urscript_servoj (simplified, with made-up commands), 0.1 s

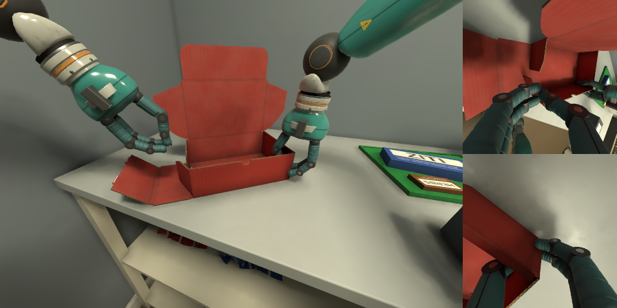R joints 105 44 -118 83 -67 49 -9, 524 -147 855, 4 7 -100, -53 -84 -8, 5, tips 0 -18 147, 12 1 139, -12 6 144. L joints 87 72 -87 110 -84 38 -20, 490 142 942, 27 -49 -83, 21 -81 55, 0, tips 0 6 146, 12 -6 147, -12 -7 147. Torso joints 483. Base. Head 0 28. Camera 199 1 1067, 88 0 -47, 0 -100 0
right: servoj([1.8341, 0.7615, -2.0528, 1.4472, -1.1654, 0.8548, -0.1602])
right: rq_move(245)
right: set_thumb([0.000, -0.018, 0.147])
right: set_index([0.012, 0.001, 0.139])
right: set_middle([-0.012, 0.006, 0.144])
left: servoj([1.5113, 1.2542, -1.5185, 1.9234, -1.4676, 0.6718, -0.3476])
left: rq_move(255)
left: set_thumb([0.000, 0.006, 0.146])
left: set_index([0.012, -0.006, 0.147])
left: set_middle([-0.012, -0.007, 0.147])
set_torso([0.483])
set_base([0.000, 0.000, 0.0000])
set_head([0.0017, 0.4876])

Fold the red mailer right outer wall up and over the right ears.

right: servoj([1.8352, 0.7629, -2.0655, 1.4660, -1.1787, 0.8361, -0.1243])
right: rq_move(255)
right: set_thumb([0.000, -0.011, 0.145])
right: set_index([0.012, -0.010, 0.133])
right: set_middle([-0.012, 0.004, 0.144])
left: servoj([1.4783, 1.2692, -1.5001, 1.9168, -1.4165, 0.6431, -0.4248])
left: set_thumb([0.000, -0.009, 0.138])
left: set_index([0.012, 0.005, 0.141])
left: set_middle([-0.012, 0.004, 0.142])
set_base([0.000, 0.000, 0.0001])
